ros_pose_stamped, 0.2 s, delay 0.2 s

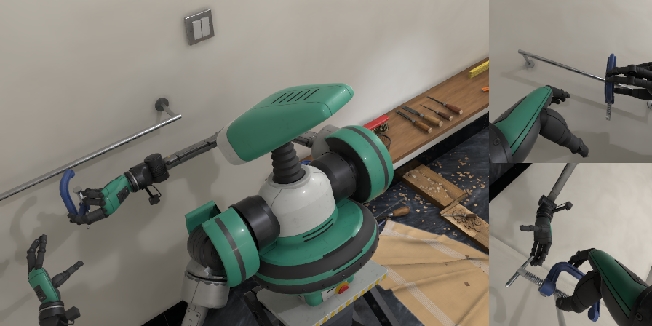R 455 415 995, 56 83 -1, -83 56 0, 70, tips 16 5 124, 25 89 126, 7 89 125, -11 43 56, -22 42 50. L 446 504 882, 69 -72 -5, -51 -44 -74, 96, tips 15 12 123, 21 -106 124, 4 -106 125, -13 -107 122, -28 -104 102. Camera -564 498 1888, 65 -38 -66, -56 -82 -9
right_pose: {position: {x: 0.4545, y: 0.4149, z: 0.9953}, orientation: {x: -0.331, y: 0.629, z: 0.329, w: 0.622}}
right_gripper: {position: 0.0697}
right_thumb: {thumb_x: 0.0162, thumb_y: 0.0047, thumb_z: 0.1243}
right_index: {index_x: 0.0246, index_y: 0.0892, index_z: 0.1255}
right_middle: {middle_x: 0.0069, middle_y: 0.0895, middle_z: 0.1251}
right_ring: {ring_x: -0.0105, ring_y: 0.0434, ring_z: 0.0555}
right_little: {little_x: -0.0222, little_y: 0.0418, little_z: 0.0504}
left_pose: {position: {x: 0.4456, y: 0.5040, z: 0.8821}, orientation: {x: -0.496, y: 0.530, z: -0.688, w: 0.007}}
left_gripper: {position: 0.0960}
left_thumb: {thumb_x: 0.0150, thumb_y: 0.0120, thumb_z: 0.1231}
left_index: {index_x: 0.0211, index_y: -0.1057, index_z: 0.1242}
left_middle: {middle_x: 0.0040, middle_y: -0.1062, middle_z: 0.1253}
left_ring: {ring_x: -0.0125, ring_y: -0.1069, ring_z: 0.1215}
left_little: {little_x: -0.0281, little_y: -0.1044, little_z: 0.1022}

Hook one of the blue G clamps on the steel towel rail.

right_pose: {position: {x: 0.4648, y: 0.4148, z: 0.9964}, orientation: {x: -0.328, y: 0.628, z: 0.326, w: 0.626}}
right_gripper: {position: 0.0551}
right_thumb: {thumb_x: 0.0149, thumb_y: 0.0394, thumb_z: 0.1193}
right_index: {index_x: 0.0226, index_y: 0.0725, index_z: 0.1247}
right_middle: {middle_x: 0.0062, middle_y: 0.0733, middle_z: 0.1224}
right_ring: {ring_x: -0.0103, ring_y: 0.0428, ring_z: 0.0557}
right_little: {little_x: -0.0214, little_y: 0.0409, little_z: 0.0509}
left_pose: {position: {x: 0.4453, y: 0.5036, z: 0.8825}, orientation: {x: -0.495, y: 0.530, z: -0.688, w: 0.007}}
